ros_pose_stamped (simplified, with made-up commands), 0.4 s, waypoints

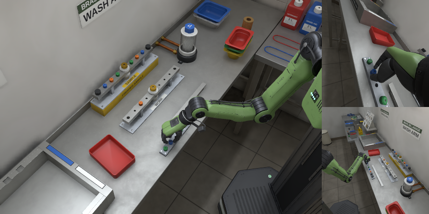R 578 -137 32, 0 0 -100, 100 5 0, 10, tips 15 30 125, 15 65 125, 6 44 74, -10 40 66. Base. Camera 736 567 1183, -10 -61 -79, -99 14 1
pose: {position: {x: 0.5779, y: -0.1373, z: 0.0321}, orientation: {x: 0.688, y: 0.726, z: 0.001, w: 0.001}}
gripper: {position: 0.0098}
thumb: {thumb_x: 0.0147, thumb_y: 0.0297, thumb_z: 0.1245}
index: {index_x: 0.0151, index_y: 0.0652, index_z: 0.1254}
middle: {middle_x: 0.0064, middle_y: 0.0438, middle_z: 0.0740}
ring: {ring_x: -0.0100, ring_y: 0.0403, ring_z: 0.0657}
base: {forward: 0.0000, left: 0.0000, turn_left: 0.000}

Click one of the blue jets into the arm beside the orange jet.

pose: {position: {x: 0.5787, y: -0.1382, z: 0.0314}, orientation: {x: 0.689, y: 0.725, z: 0.000, w: 0.000}}
gripper: {position: 0.0000}
thumb: {thumb_x: 0.0157, thumb_y: 0.0375, thumb_z: 0.1229}
index: {index_x: 0.0161, index_y: 0.0565, index_z: 0.1239}
middle: {middle_x: 0.0064, middle_y: 0.0439, middle_z: 0.0732}
ring: {ring_x: -0.0100, ring_y: 0.0403, ring_z: 0.0647}
base: {forward: -0.0005, left: 0.0000, turn_left: -0.001}
